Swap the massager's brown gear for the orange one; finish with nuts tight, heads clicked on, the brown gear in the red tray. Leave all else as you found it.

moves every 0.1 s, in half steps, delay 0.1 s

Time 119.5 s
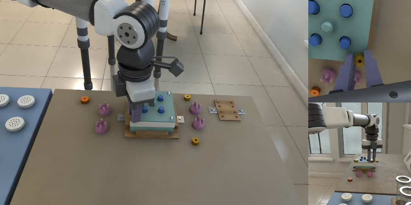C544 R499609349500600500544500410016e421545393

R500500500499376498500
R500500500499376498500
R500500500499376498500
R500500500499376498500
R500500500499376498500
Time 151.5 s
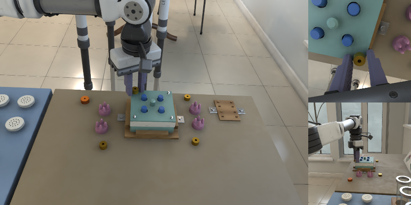C544 R499609371500600500408500462024e412560395

R500500500501624502500
R500500500500624500500
R500500500500624500500
R500500500500622500500
R500498500500622500500
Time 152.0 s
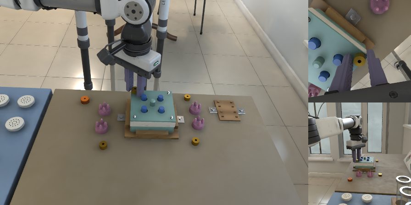C544 R499609371500600500425500566024e412554396

R500500500502624499500
R500500500502624499500e501482504
R500500500500624500500
R500498500501624502500
R500500500501624502500
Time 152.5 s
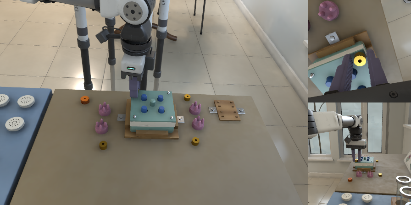C544 R499609371500600500525500597024e412548397

R502500499500624500500
R503500500500624500500
R500500500500624500500
R500500500500624500500e501496502
R500500500501624502500e499506498
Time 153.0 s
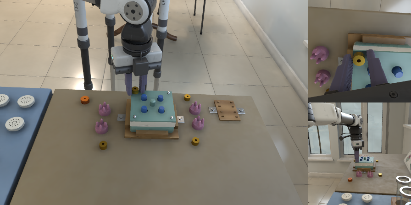C544 R499609371500600500598500521024e413539399

R500500500503622500500e500500500
R500498500500622500500e497504500
R500500500500624500500
R500502500500618500487e505486503
R500500500501586502500
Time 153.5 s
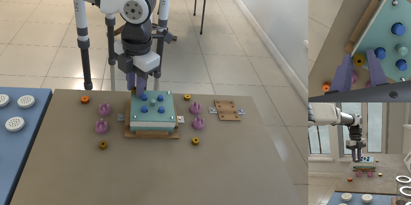C544 R499609371500600500563500422024e413540399

R500498500502550499500
R499500498502522499500
hold
hold
hold
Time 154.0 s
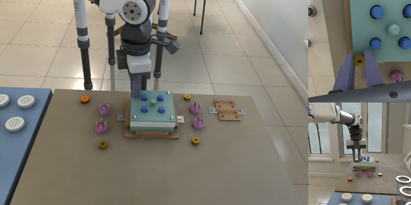C544 R499609372500600500523500403017e413537400

hold
R500500500498450501500
R500500500498402501500
R500500500499378498500
R499500498499378498500
R499500498499376498500
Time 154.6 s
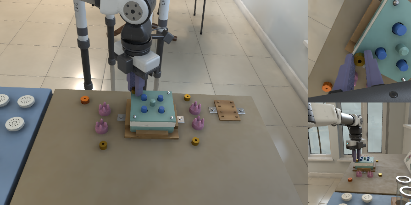C544 R499609372500600500578500438017e413541399

R499500498499376498500
R500500497499376498500
R502500499499376498500
R502500499499376498500e496536493
R502500499499378498500
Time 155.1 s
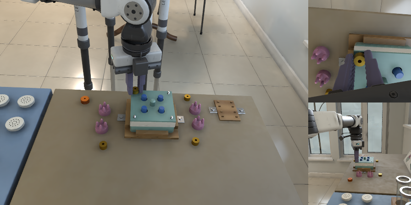C544 R499609372499600500591500542017e412549397

R502500499499378498500
R500500500499376498500
R500500500500376497500
R500500500500376497500
R500500500499376498500
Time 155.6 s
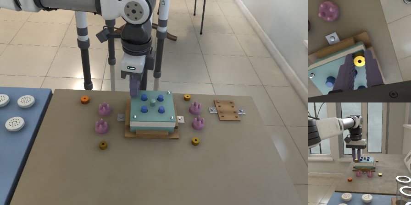C544 R499609371500600500503500600017e412556396

R500500500499376498500
R500500500500376500500
R500500500500376500500
R500500500499376498500
R500500500499376498500
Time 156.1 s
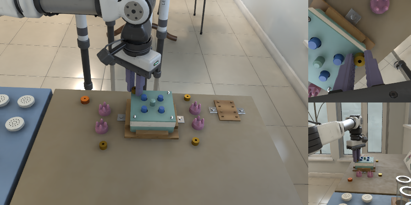C544 R499609371500600500412500547017e412560395

R500500500499376498500e503520497
R500500500500376500500
R500500500500376500500e502504499
R500500500499384498510e495482504
R498500501499414498507
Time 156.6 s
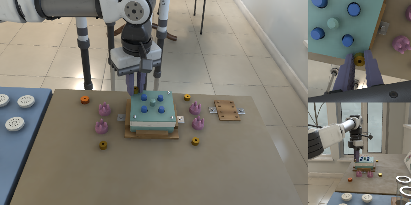C544 R499609371500600500418500443017e412564394

R498500501500450500500
R498500501500478500500
hold
R500500500
hold
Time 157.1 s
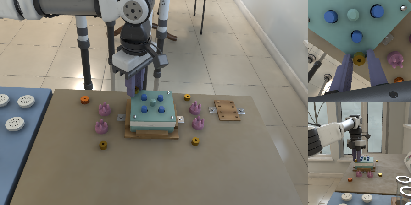C544 R499609371500600499441500419024e412562395

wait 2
R500500500501550502500
R500500500501598502500
R500500500500622500500
R500500500500624500500
R500500500502624499500
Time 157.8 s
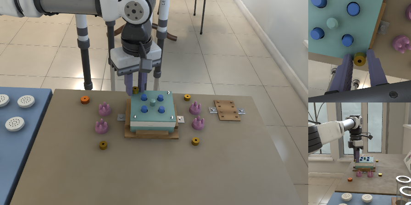C544 R499609371500600500407500462024e412559395

R502498499502622499500
R500498500501624502500
R500500500501624502500
R500500500500624500500
R500500500500624500500
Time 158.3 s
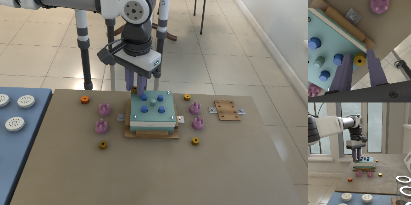C544 R499609371500600500425500566024e412553396

R500500500500624500500e501480504
R500500500500622500500
R500500500502622499500
R500500500503624500500
R500500500501624502500
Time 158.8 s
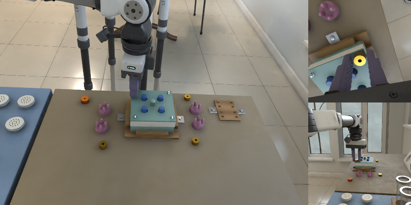C544 R499609371500600500525500597024e412547397

R500498500501624502500
R500498500500624500500
R500500500500624500500e500490503
R500500500500622500500e499506498
R502500499500622500500
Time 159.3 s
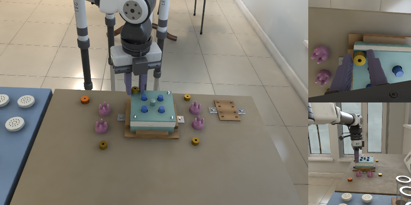C544 R499609371500600500598500521024e413540399

R500500500501624502500e500500500
R500500500501624502500e503504497
R500502500502624499500
R500500500500618500487
R500498500500586500500
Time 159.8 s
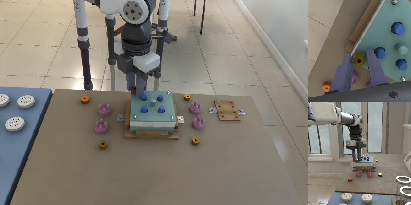C544 R499609371500600500563500422024e413539399

R500500500501550502500
R500500500502522499500
R500500500500506500500
hold
hold
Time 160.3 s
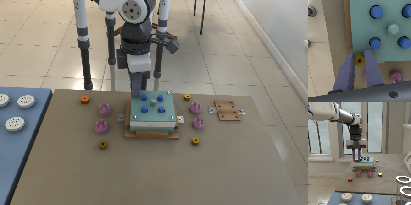C544 R499609372500600500523500403017e414535401

hold
hold
R500500500500452500500
R500500500500402500500
R499500498500378500500e491544487
R499500498499378498500
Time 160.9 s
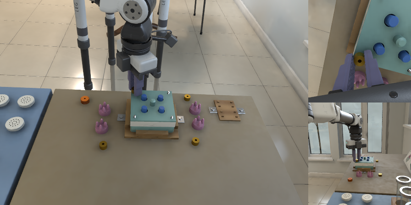C544 R499609372500600500563500422017e413538400

R500500500499378498500
R502500499499376498500
R502500499499376498500
R500500497499376498500
R500502497499376498500
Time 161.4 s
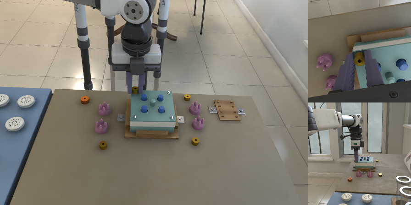C544 R499609372499600501598500521017e412547397

R500502497499376498500
R502502499499378498500
R502502499499378498500
R502502499500376497500
R502502499500376497500
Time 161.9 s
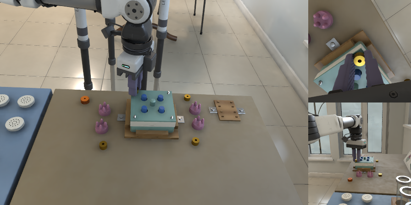C544 R499608371499600500526500597017e412553396

R502502499500376497500e499532496
R500502500499376498500
R500502500499376498500
R500502500499376498500
R500502500500378500500
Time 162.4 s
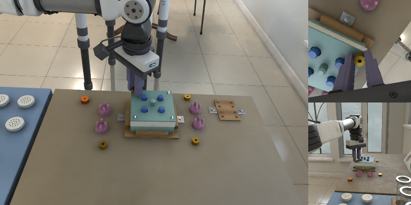C544 R499608371500600500425500566017e412559395

R500502500500378500500
R500502500500376500500
R500502500499376498500
R500502500500376497500
R498502501500382500510
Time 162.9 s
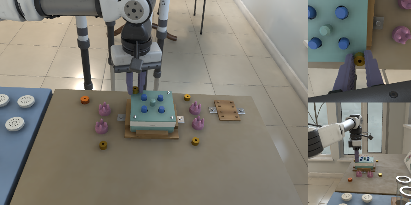C544 R499608371500600500407500463017e412563394

R498502501500414500507
R498502501500450500500
R498502501500478500500
hold
hold
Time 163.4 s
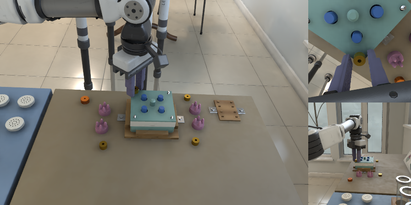C544 R499609371500600500441500420024e412565394

hold
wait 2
R500500500500550500500e500500500
R500500500500598500500
R500500500500622500500
R500500500501624502500
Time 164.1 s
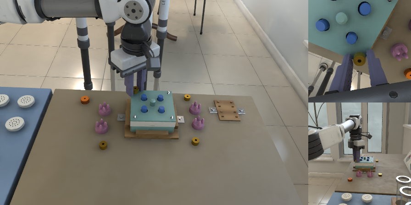C544 R499609371500600500417500444024e412564394

R500500500503624500500e498492501
R502498499502622499500
R500500500500622500500
R500500500501624502500
R500500500501624502500
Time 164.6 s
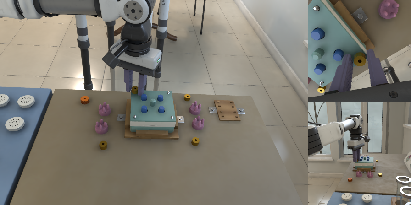C544 R499609371500600500412500548024e412561395

R500500500500624500500
R500500500500624500500e500486503
R500498500500622500500
R500500500501622502500
R500500500501624502500
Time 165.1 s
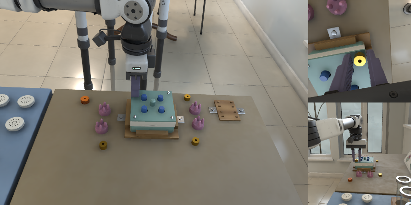C544 R499609371500600500504500600024e412556396

R500500500500624500500
R500500500500624500500
R500500500500622500500e501480504
R502500499500622500500
R500498500500624500500
